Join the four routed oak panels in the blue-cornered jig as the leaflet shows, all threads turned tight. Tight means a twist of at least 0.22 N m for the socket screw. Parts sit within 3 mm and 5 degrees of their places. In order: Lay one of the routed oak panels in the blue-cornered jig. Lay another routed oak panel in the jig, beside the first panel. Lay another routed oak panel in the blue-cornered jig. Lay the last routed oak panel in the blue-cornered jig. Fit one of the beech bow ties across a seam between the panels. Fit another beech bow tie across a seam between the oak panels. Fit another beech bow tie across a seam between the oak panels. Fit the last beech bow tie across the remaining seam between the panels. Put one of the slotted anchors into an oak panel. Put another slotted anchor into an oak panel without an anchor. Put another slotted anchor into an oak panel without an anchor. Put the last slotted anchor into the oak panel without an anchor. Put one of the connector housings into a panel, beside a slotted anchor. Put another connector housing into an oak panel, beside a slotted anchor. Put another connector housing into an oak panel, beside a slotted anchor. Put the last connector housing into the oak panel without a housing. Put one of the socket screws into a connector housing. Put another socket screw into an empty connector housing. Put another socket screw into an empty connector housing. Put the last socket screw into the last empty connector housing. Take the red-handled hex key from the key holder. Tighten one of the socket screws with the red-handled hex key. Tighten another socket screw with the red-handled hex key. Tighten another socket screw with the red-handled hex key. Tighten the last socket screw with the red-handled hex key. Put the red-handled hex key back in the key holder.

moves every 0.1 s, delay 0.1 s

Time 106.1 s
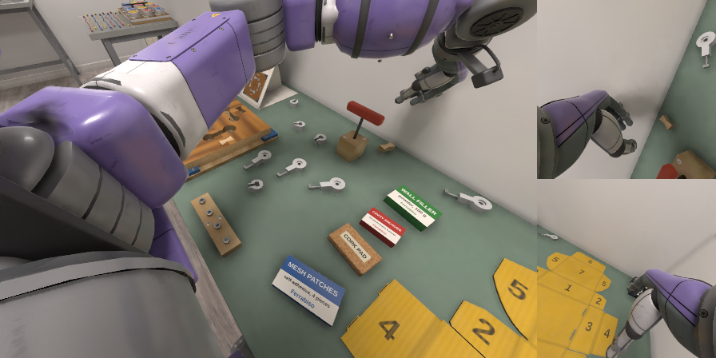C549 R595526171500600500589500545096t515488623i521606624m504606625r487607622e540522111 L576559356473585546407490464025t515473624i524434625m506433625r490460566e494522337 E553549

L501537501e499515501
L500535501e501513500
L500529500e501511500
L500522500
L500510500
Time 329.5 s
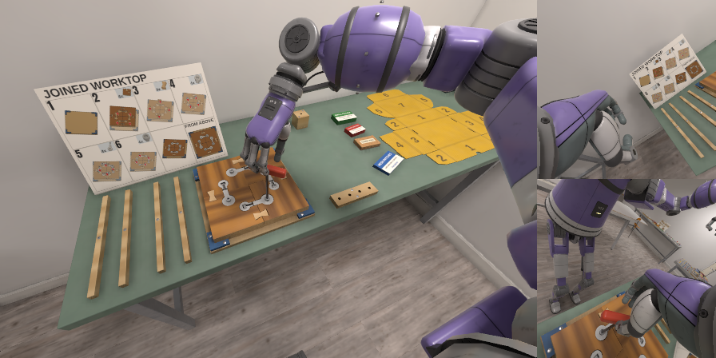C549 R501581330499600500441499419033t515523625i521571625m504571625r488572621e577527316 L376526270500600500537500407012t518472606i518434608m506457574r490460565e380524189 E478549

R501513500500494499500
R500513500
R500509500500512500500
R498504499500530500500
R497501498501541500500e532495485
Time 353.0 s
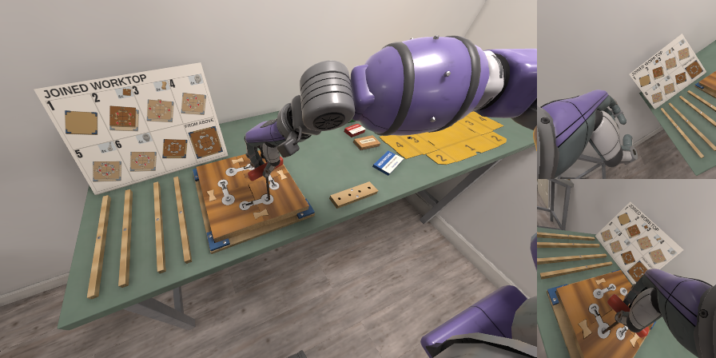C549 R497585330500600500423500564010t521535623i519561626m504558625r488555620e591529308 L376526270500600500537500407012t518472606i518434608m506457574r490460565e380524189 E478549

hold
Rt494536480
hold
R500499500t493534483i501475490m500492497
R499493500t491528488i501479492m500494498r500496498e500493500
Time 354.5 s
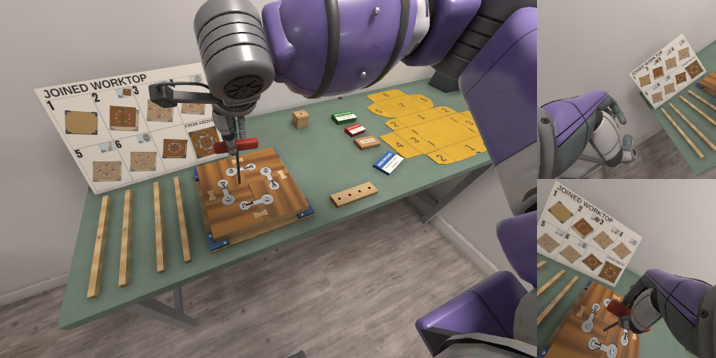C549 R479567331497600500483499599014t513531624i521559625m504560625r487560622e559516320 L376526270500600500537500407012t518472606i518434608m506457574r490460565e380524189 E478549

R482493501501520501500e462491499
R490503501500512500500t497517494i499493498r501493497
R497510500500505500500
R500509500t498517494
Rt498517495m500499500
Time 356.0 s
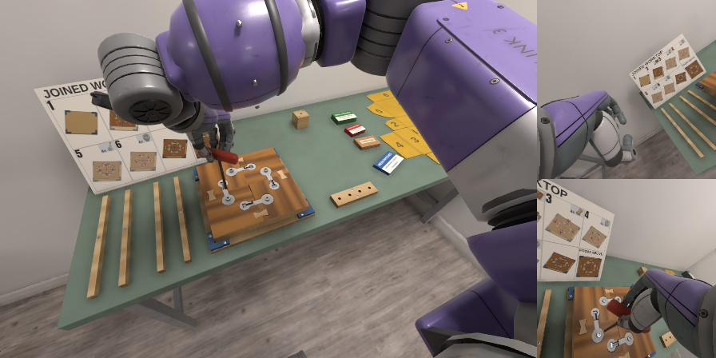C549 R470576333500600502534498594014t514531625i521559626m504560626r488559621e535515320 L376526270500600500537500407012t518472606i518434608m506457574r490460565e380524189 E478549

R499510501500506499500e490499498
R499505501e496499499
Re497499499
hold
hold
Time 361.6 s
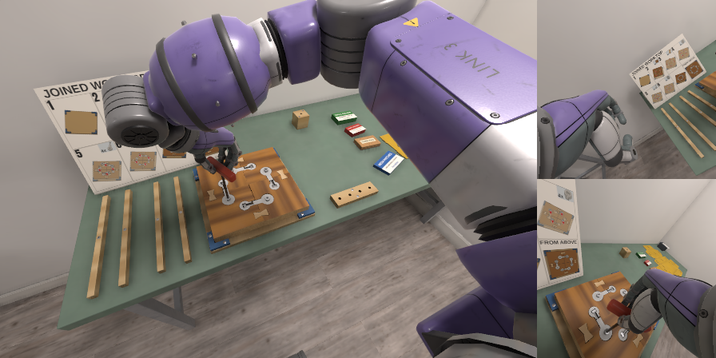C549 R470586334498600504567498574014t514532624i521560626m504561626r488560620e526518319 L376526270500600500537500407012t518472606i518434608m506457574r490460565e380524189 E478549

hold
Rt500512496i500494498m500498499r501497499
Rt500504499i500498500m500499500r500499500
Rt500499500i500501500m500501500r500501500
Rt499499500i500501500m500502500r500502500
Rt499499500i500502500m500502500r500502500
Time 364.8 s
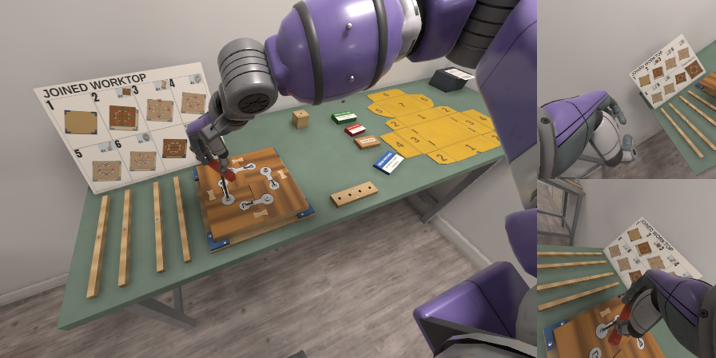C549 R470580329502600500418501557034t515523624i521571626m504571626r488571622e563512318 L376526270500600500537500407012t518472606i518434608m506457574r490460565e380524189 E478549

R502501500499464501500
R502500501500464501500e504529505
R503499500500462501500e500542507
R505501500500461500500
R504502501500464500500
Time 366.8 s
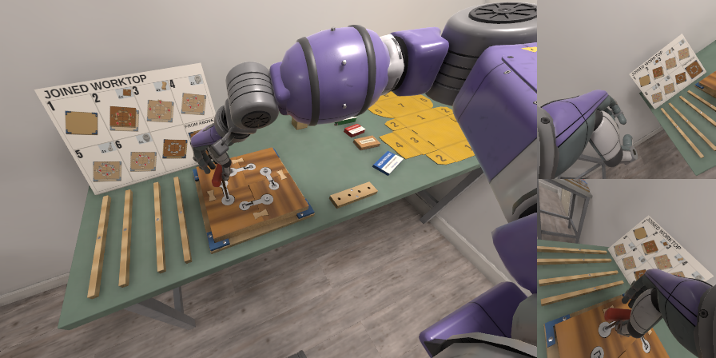C549 R470587330501600500420501560034t515522624i521571626m504571626r488571622e565525320 L376526270500600500537500407012t518472606i518434608m506457574r490460565e380524189 E478549

R498500504501549500500e461499506
R498500505500550500500e456500505
R499500505500550500500e453503502
R500500505500549499500e455505500
R501500504500549499500e456500497
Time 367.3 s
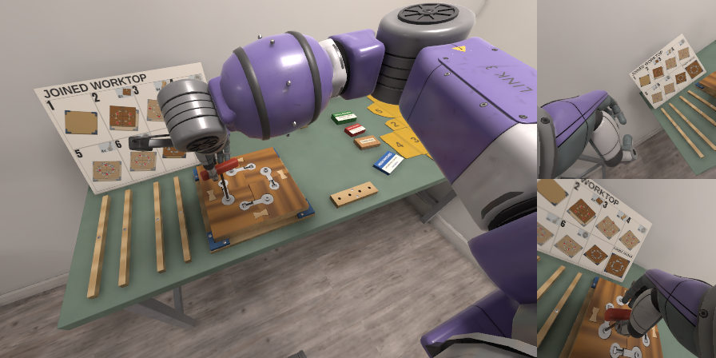C549 R469586332499600500497500600034t515522624i521571626m504571626r488571622e546526322 L376526270500600500537500407012t518472606i518434608m506457574r490460565e380524189 E478549

R502501503500550499500t500501500e456486493
R503499504500549499500e458474489
R504500504500549499500e464483489
R504500503500549499500e468488488
R503499501500542500500e474489489
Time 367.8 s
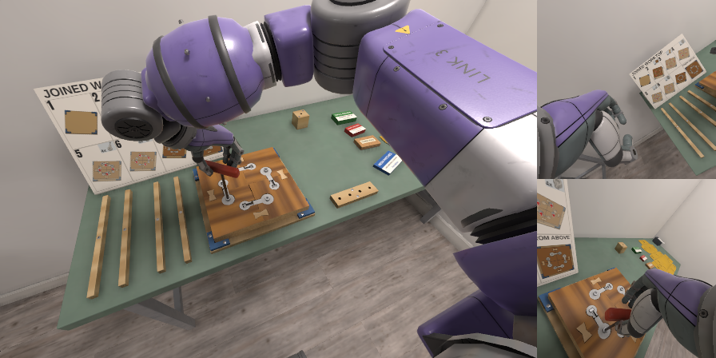C549 R471587334500600500578500562034t515523625i521571626m504571626r488571622e524519319 L376526270500600500537500407012t518472606i518434608m506457574r490460565e380524189 E478549

R502499501500531500500e484493492
R502500500500517500500
hold
R500501500500501500500
hold
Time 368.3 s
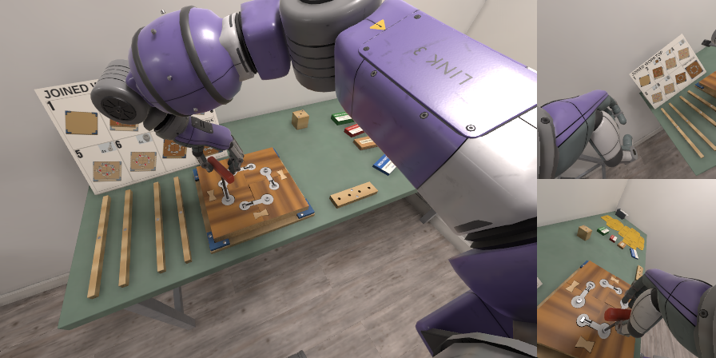C549 R472587334500600500596500528034t515523625i521571626m504571626r488571622e516517315 L376526270500600500537500407012t518472606i518434608m506457574r490460565e380524189 E478549

R500500500
hold
R500499500500498500500
R499497500500489500500
R498493500500478500500
R497488499500466500500e516480501
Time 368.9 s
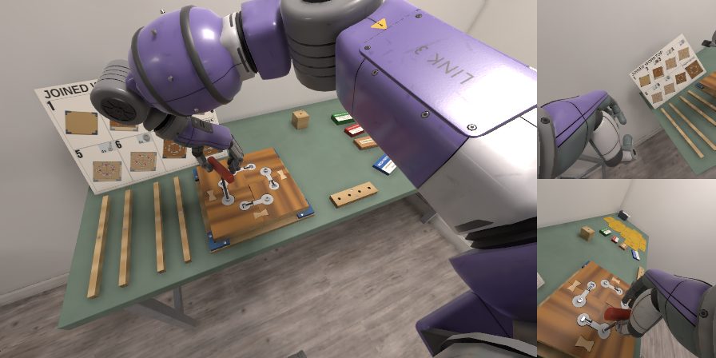C549 R471586334500600500594500534034t515523624i521571626m504571626r488571622e517516316 L376526270500600500537500407012t518472606i518434608m506457574r490460565e380524189 E478549

R497486497500456500500e520476501
R497488497500452500500e528477502
R497491497500451500500
R498495496500451500500
R498499495499451500500e540495505
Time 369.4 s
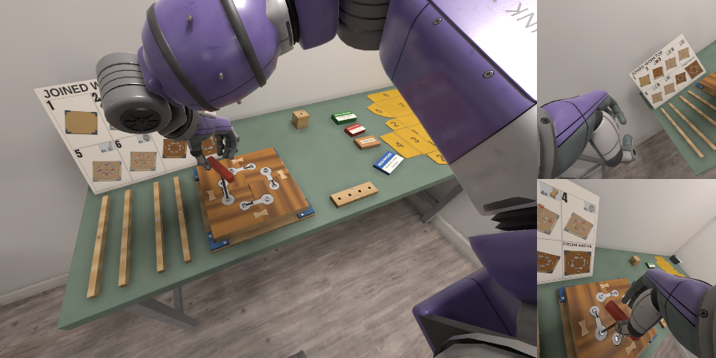C549 R470580333500600500542500591033t515523624i521571626m504571626r488571622e529506316 L376526270500600500537500407012t518472606i518434608m506457574r490460565e380524189 E478549

R499500495499452500500e541497503
R500500496500452500500e543501502
R502501496500452500500e545506501
R503500496499452500500e544505498
R503500497499454501500e538506497
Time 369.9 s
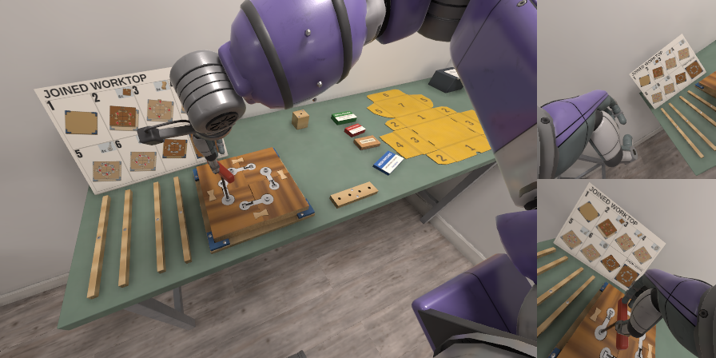C549 R469580330501600501453500588033t515523624i521571626m504571626r488571622e551505318 L376526270500600500537500407012t518472606i518434608m506457574r490460565e380524189 E478549

R503501498499457501500e526500495 Le500499499
R503500499499461500500
R503500500499466500500
R502499501500468501500e512524504
R502500501500465501500e512542508
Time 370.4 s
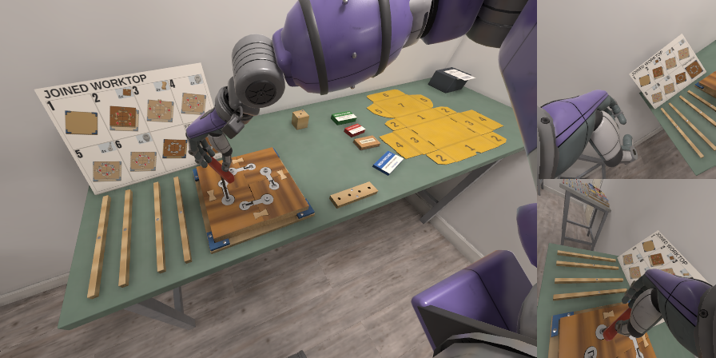C549 R471580329501600500405501530033t515523624i521571626m504571626r488571622e564506316 L376526270500600500537500407012t518472606i518434608m506457574r490460565e380524189 E478549

R504501500500462500500e505551509
R505501500500461500500e493541508
R504503501500462500500
R502504501500467500500
R501510500500478500500
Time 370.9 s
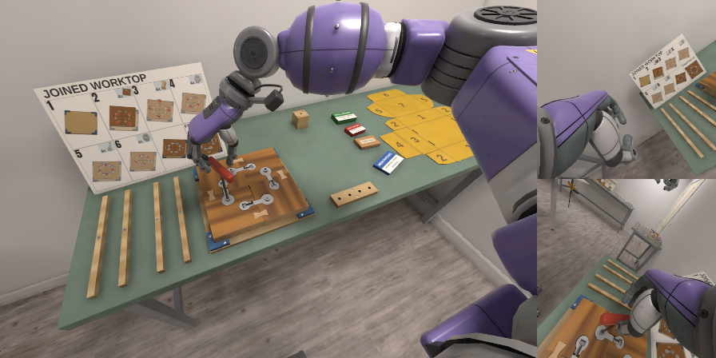C549 R473580329500600500407500463033t515523624i521571626m504571626r488571622e564527320 L376526270500600500537500407012t518472606i518434608m506457574r490460565e380524189 E478549

R501513500501489500500
R501513500
R500511500500503500500
R498507500500519500500e511494498
R497503500500534499500
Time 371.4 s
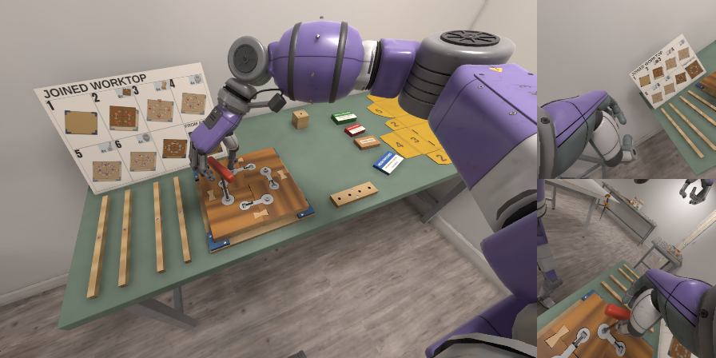C549 R473586329500600500416500446033t515523624i521571626m504571626r488571622e561532321 L376526270500600500537500407012t518472606i518434608m506457574r490460565e380524189 E478549

R497500499500538500500
R497500499501538501500
R497500500500537500500
R496499500499537500500e499490499
R496500500500536500500e499508501
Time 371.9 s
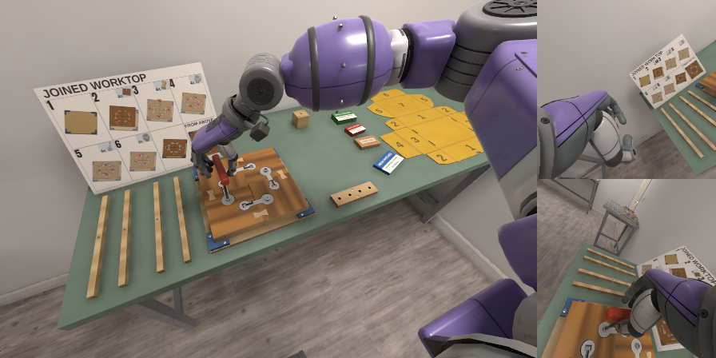C549 R472586329501600500400501510033t515523624i521571626m504571626r488571622e567522319 L376525270500600500537500407012t518472606i518434608m506457574r490460565e380524189 E478549

R497500502500540501500e492514503
R497500504500546501500
R496500505501549500500
R496499505501550500500
R498500505500550500500e456500505
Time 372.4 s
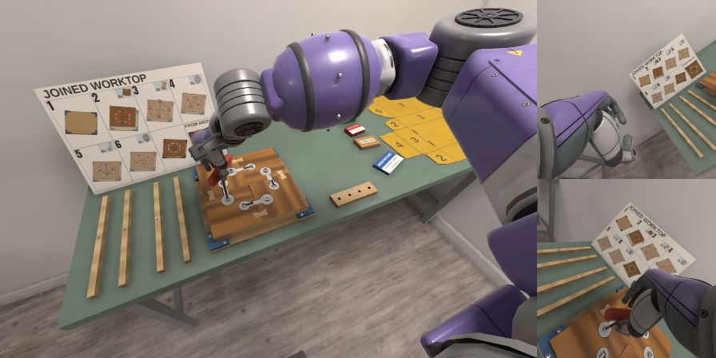C549 R470587330500600500436500577033t515523624i521571626m504571626r488571622e560526321 L376526270500600500537500407012t518472606i518434608m506457574r490460565e380524189 E478549

R499500505500549500500e454494502
R500500505500550499500e454496500
R501500504500549499500e456498497
R502501503500549499500e456486493
R503500504500549499500e459478490
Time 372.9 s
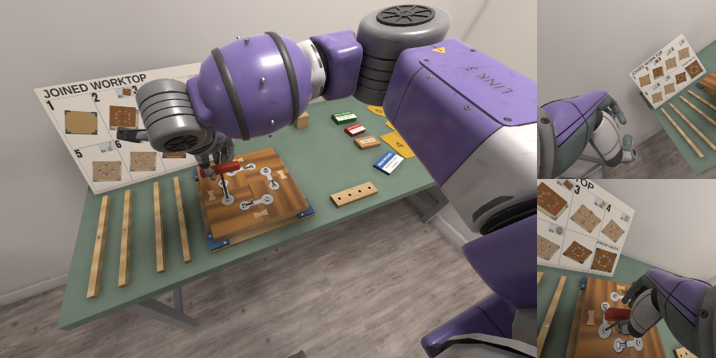C549 R469586333499600500523501597033t515523624i521571626m504571626r488571622e537526322 L376526270500600500537500407012t518472606i518434608m506457574r490460565e380524189 E478549

R504500504500549499500t500499500e463484489
R504500502500548499500e467489489
R503499501500542500500e475490490
R503499501500533500500e482495493
R502500501500519500500t500501500
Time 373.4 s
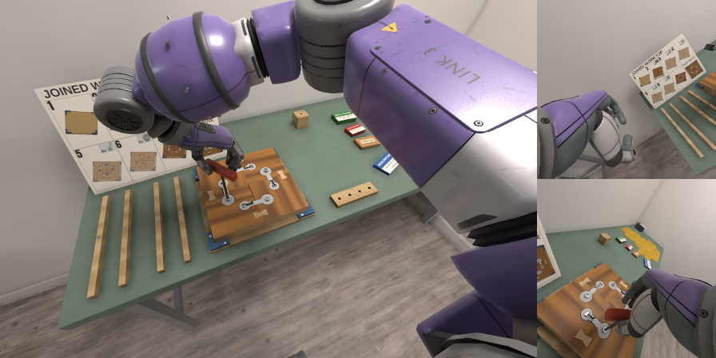C549 R471587334500600500590500544035t515522625i521571626m504571626r488571622e519518317 L376526270500600500537500407012t518472606i518434608m506457574r490460565e380524189 E478549

hold
hold
hold
R498496500500488500500
R497492499500475500500
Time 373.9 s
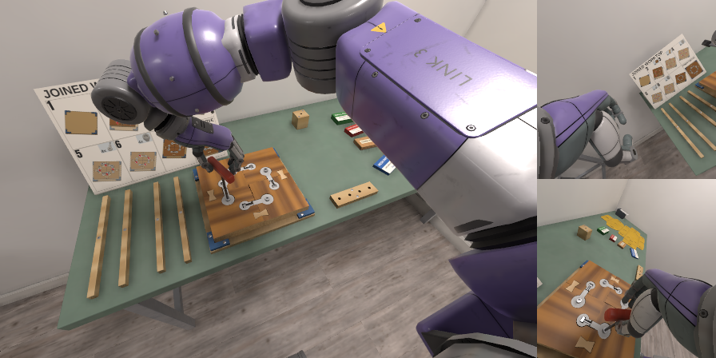C549 R472587334500600500596500528034t515522625i521571626m504571626r488571622e517518316 L376526270500600500537500407012t518472606i518434608m506457574r490460565e380524189 E478549

R496488498500463500500e515480501
R496487498500455500500e521476501
R497488497500452500500
R497491496500451500500
R498496496500452500500e535490504
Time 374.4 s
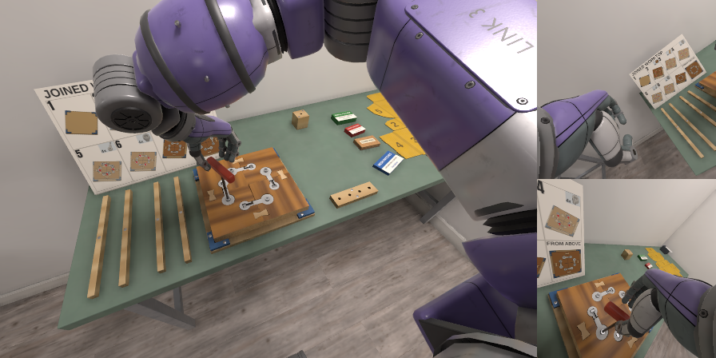C549 R470581334500600500555500584034t515523625i521571626m504571626r488571622e526508317 L376526270500600500537500407012t518472606i518434608m506457574r490460565e380524189 E478549

R499498496500451500500e540492503
R500500495499451500500e543497503
R500500495499452500500e545502503
R502500496500452500500e545506500
R503501497500453500500e542507499
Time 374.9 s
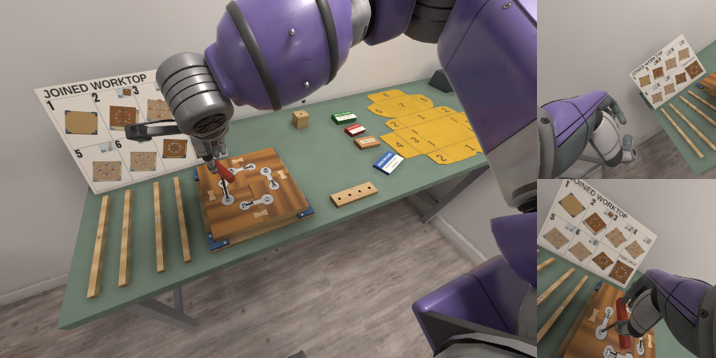C549 R469580331501600500466500594034t515523625i521571626m504571626r488571622e548506318 L376526270500600500537500407012t518472606i518434608m506457574r490460565e380524189 E478549

R503500497499455500500
R503500498499458500500e524499495 Le499500500
R503501499499462500500
R502500500499465501500
R502500501499467501500e511524504
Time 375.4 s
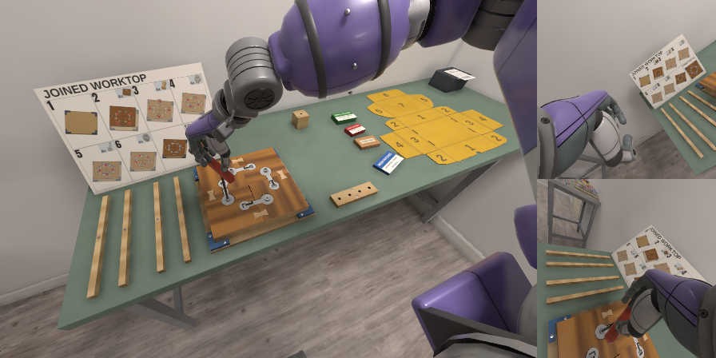C549 R471580329501600501408501539034t515523625i521571626m504571626r488571622e564507316 L376526270500600500537500407012t518472606i518434608m506457574r490460565e380524189 E478549

R503500501500465500500e509544508
R504501501500461500500e504549508
R505502501500460500500e492539507
R504502501500463500500e484523506
R502505500500469500500e482514505
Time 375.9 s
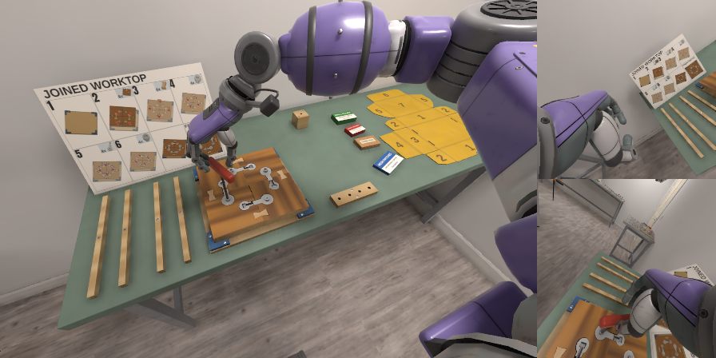C549 R472580329500600500404500473034t515523625i521571626m504571626r488571622e565526319 L376526270500600500537500407012t518472606i518434608m506457574r490460565e380524189 E478549

R501510500500479500500
R500512500501489500500
R501513500
R500510500500504500500
R498506500500521500500
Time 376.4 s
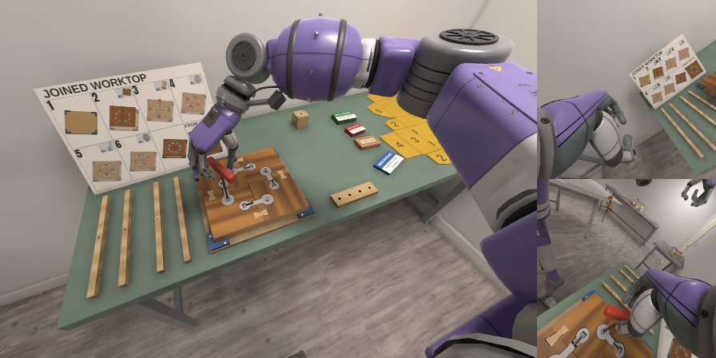C549 R473585329500600500418500443034t515523625i521571626m504571626r488571622e560531321 L376526270500600500537500407012t518472606i518434608m506457574r490460565e380524189 E478549

R497503500500535500500e520487495
R497500499500539500500
R497499499500539500500
R496500500500536501500
R496500501500536501500e499478498
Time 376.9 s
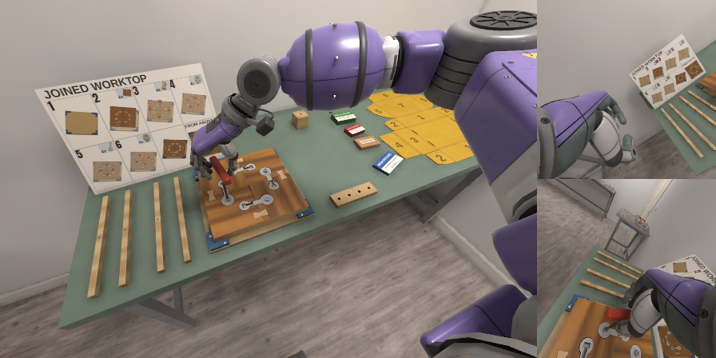C549 R472587329501600500400501496034t515523625i521571626m504571626r488571622e567526319 L376526270500600500537500407012t518472606i518434608m506457574r490460565e380525189 E478549

R497500500500535500500
R497500501500539500500
R496500503500543500500
R496499504500546500500e472501506
R497500505500548501500e463499505
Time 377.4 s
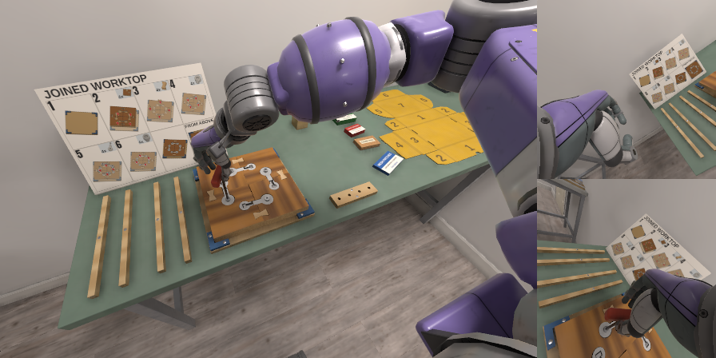C549 R470587330501600500422501562034t515523625i521571626m504571626r488571622e562520320 L376526270500600500537500407012t518472606i518434608m506457574r490460565e380525189 E478549

R498500505501549500500e458498504
R498500505501550500500e453500502
R499500505500550500500
R501500505500549499500
R502501504499549499500e459502495
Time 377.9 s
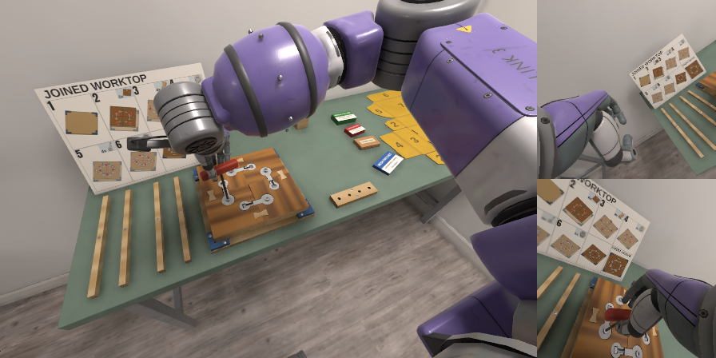C549 R469587332499600500501500600034t515523625i521571626m504571626r488571622e541521322 L376526270500600500537500407012t518472606i518434608m506457574r490460565e380524189 E478549

R503501503499549499500e459488491
R503500503500549499500e464491490
R503500502500549499500e469500491
R504500501500543500500t501500500e475495491
R504501501500534500500e480490491
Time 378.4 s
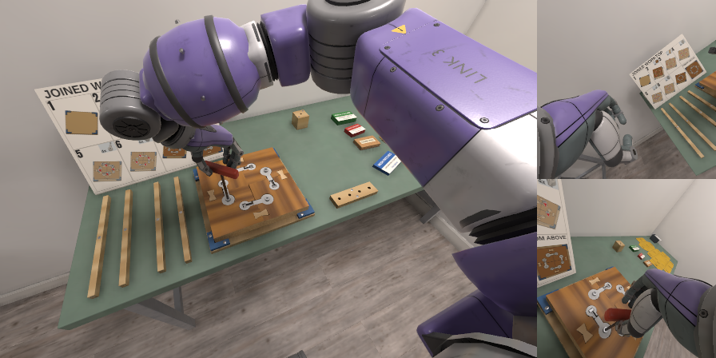C549 R470587334500600500581500559034t515523625i521571626m504571626r488571622e521519318 L376526270500600500537500407012t518472606i518434608m506457574r490460565e380524189 E478549

R502499501500522500500e486491493
hold
R500500500500501500500t500501500
hold
hold
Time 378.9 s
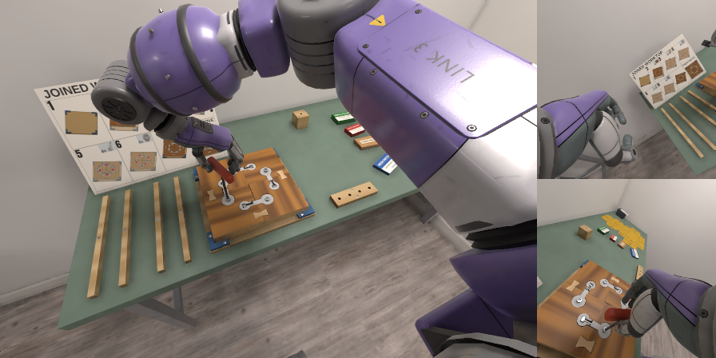C549 R471587334500600500596500528034t515523625i521571626m504571626r488571622e516516315 L376526270500600500537500407012t518472606i518434608m506457574r490460565e380524189 E478549

R499496499500488500500
R498492499500475500500
R497488499500464500500
R496487498500456500500
R497488497500452500500e528478502
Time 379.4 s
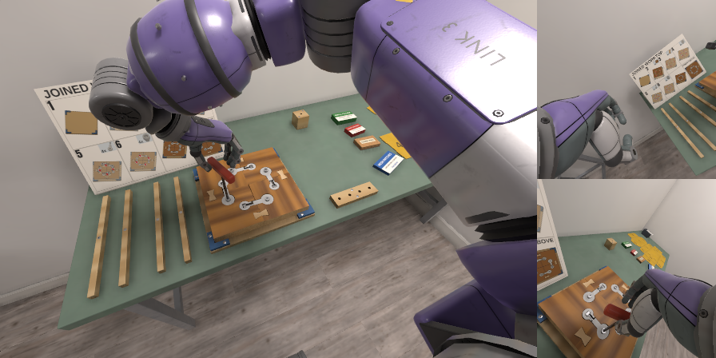C549 R470583334500600500576500565033t515523625i521571626m504571626r488571622e520512316 L376526270500600500537500407012t518472606i518434608m506457574r490460565e380524189 E478549

R497492496500452500500e530481502
R498496496500452500500e536488504
R499499496500452500500e540496505
R500499496500451500500e545498504
R501500495499451500500e545501502
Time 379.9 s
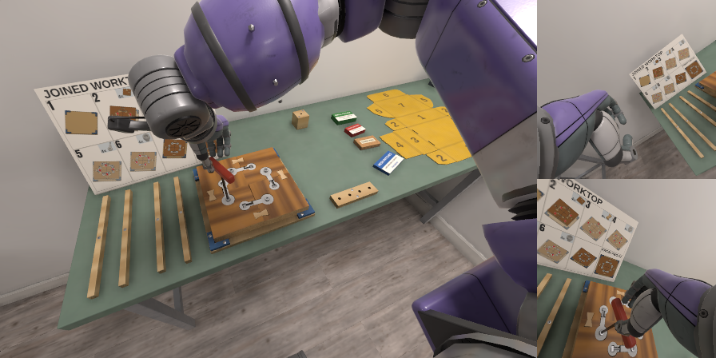C549 R469580332500600501495499600033t515523625i521571626m504571626r488571622e537504317 L376526270500600500537500407012t518472606i518434608m506457574r490460565e380524189 E478549

R501500495499451500500e545503500
R502500496500451500500e543507499
R503501497500455500500e535506497
R503500498499459500500e524498495
R503501499498462500500
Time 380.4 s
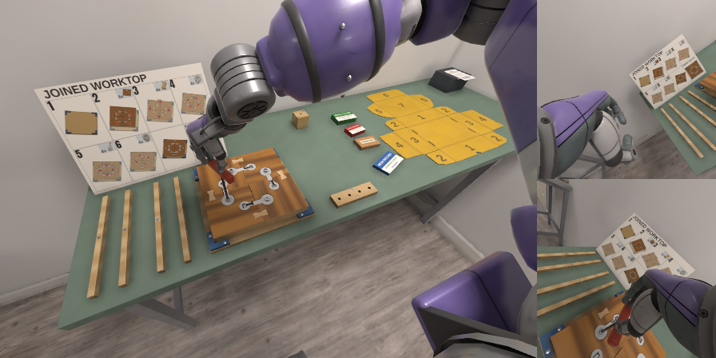C549 R470580329501600501419500559033t515523625i521571626m504571626r488571622e559505317 L376526270500600500537500407012t518472606i518434608m506457574r490460565e380524189 E478549

R502498500499465501500
R503500501500467501500e513524504
R503500501500465500500e511545509
R504501500500463500500e506551509
R504502500500462500500e495539507
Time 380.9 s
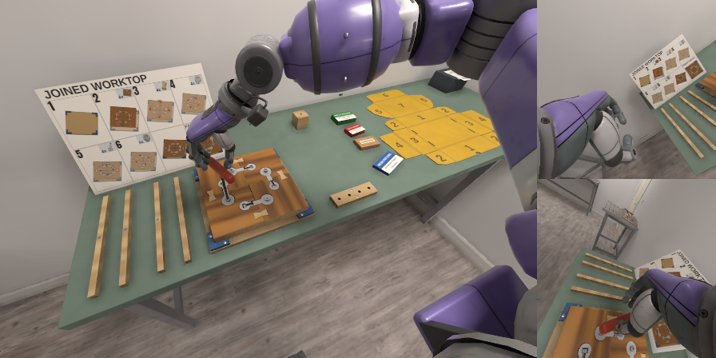C549 R471580329500600500400500496033t515523625i521571626m504571626r488571622e566515318 L376526270500600500537500407012t518472606i518434608m506457574r490460565e380524189 E478549

R503502501500464500500
R503505500500468500500
R502509500500478500500
R501512501501489500500
R500513500501496500500
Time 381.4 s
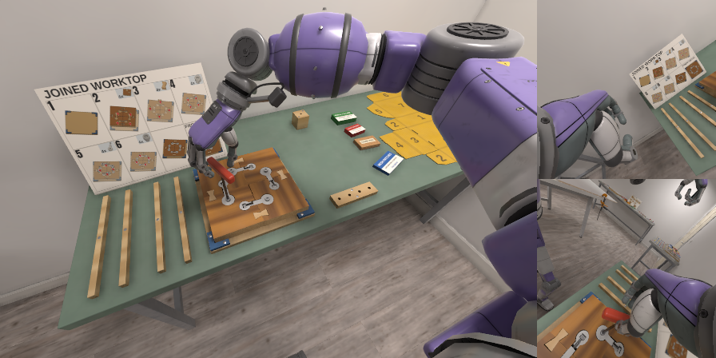C549 R473583329500600499416500445033t515523625i521571626m504571626r488571622e561529321 L376526270500600500537500407012t518472606i518434608m506457574r490460565e380524189 E478549

R499511500500503500500
R498508500500519500500e511494498
R498503500500534500500
R497500499500539500500
R497499499500537500500
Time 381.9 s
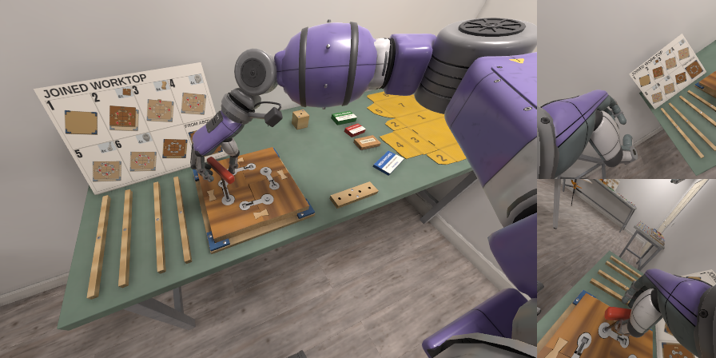C549 R472587329500600500403500475033t515523625i521571626m504571626r488571622e564528320 L376526270500600500537500407012t518472606i518434608m506457574r490460565e380524189 E478549

R496500500500536500500
R497500500500535500500
R497500500500534500500e499505501
R497500502500539501500e495517503
R497500504500544501500
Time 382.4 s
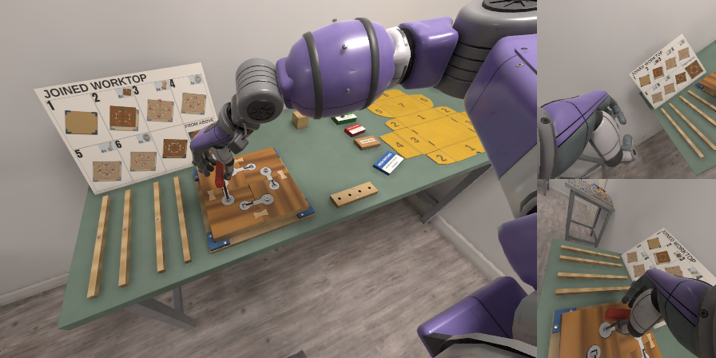C549 R471587329501600500408501540033t515523625i521571626m504571626r488571622e567522319 L376526270500600500537500407012t518472606i518434608m506457574r490460565e380524189 E478549

R496499504501546500500
R496500504500548500500
R497500504500549500500e457501505
R499500505501549500500e454497503
R500500505501549499500e453496500
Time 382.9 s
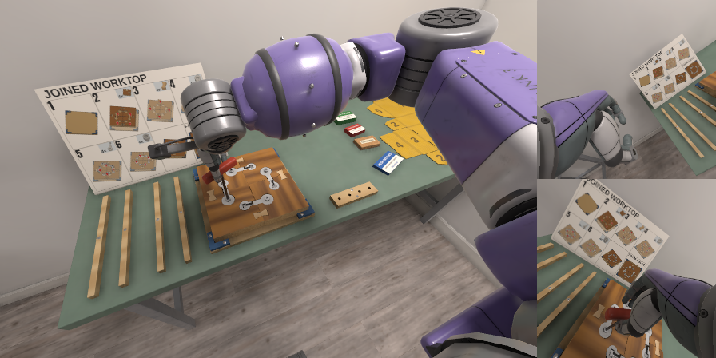C549 R469587331499600500473500596033t515523625i521571626m504571626r488571622e552526322 L376526270500600500537500407012t518472606i518434608m506457574r490460565e380524189 E478549

R501500505500548499500t500499500e456499498
R501500504500549499500e456489494
R503501503499549499500e457477490
R503499503500549500500e462482489
R504500503500550499500t500501500e468493490
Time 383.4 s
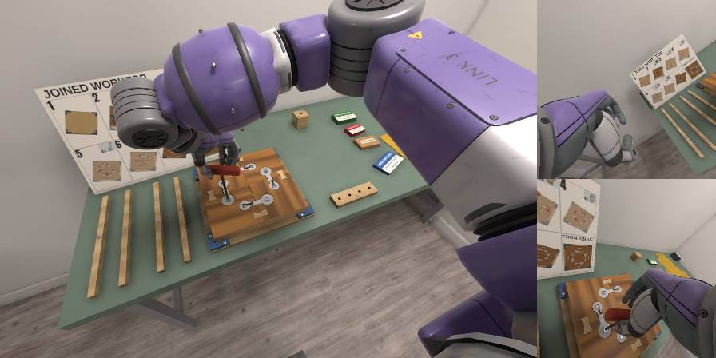C549 R470587333500600500560500580035t515522625i521571626m504571626r488571622e529521320 L376526270500600500537500407012t518472606i518434608m506457574r490460565e380525189 E478549

R504500502500544499500e473495491
R503499501500535500500e480493492
R502499501500523500500e488494494
R501499501500511500500
R500501500
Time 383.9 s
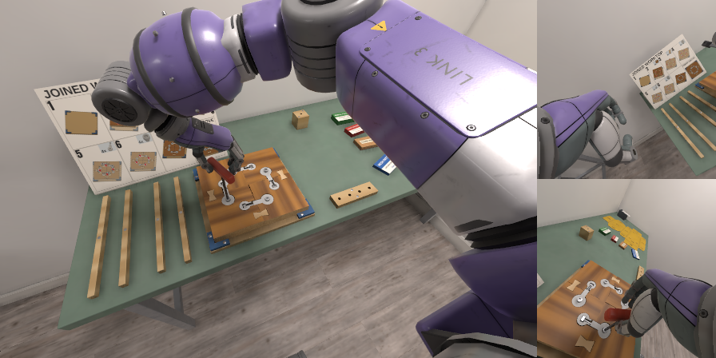C549 R472587334500600500596500528034t515522625i521571626m504571626r488571622e517517316 L376526270500600500537500407012t518472606i518434608m506457574r490460565e380524189 E478549

hold
hold
hold
R499496500500488500500
R497492500500475500500
R496488499501463500500e515480501
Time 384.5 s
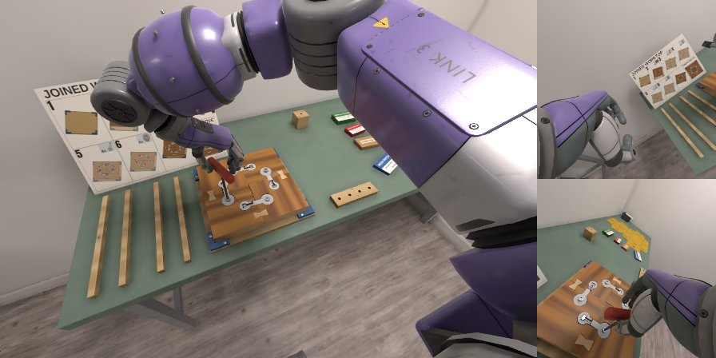C549 R471586334500600500592500539034t515523625i521571626m504571626r488571622e517517316 L376526270500600500537500407012t518472606i518434608m506457574r490460565e380524189 E478549

R497486497500455500500e523477502
R497488497500453500500e528480503
R497491497500451500500e533482503
R498496496500452500500e536489504
R499499495500451500500e540494505
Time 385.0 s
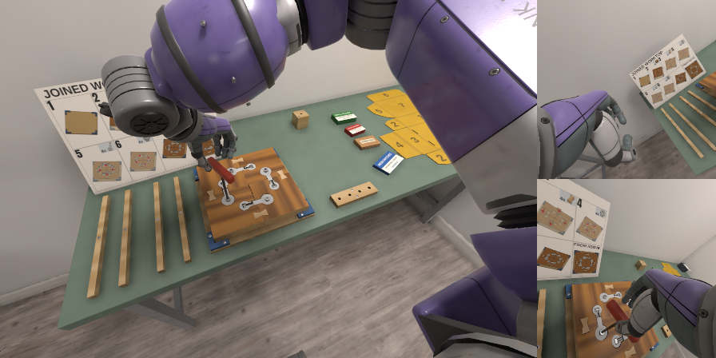C549 R469580333500600500532499595034t515523625i521571626m504571626r488571622e529506317 L376526270500600500537500407012t518472606i518434608m506457574r490460565e380524189 E478549

R500500495499451500500e544499504
R500500496499451500500e545501502
R501500496500452500500e545506501
R502500496500453500500e542507499
R503501497499456500500e534505498
